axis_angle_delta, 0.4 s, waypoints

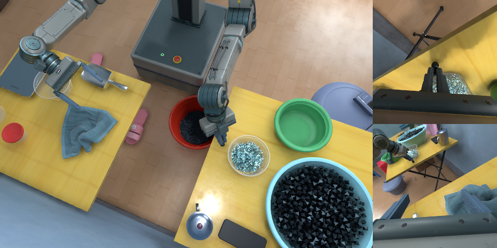R 667 -59 147, 20 85 -48, 90 -35 -25, 110. L 634 420 39, 31 35 -88, -74 67 1, 7. Camera 883 411 919, -28 -14 -95, -36 93 -3

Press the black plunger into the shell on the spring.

right rotation: 0.46 -0.89 0.02 0.1
left position: 0.0 0.0 -0.5; gripper: 0.5
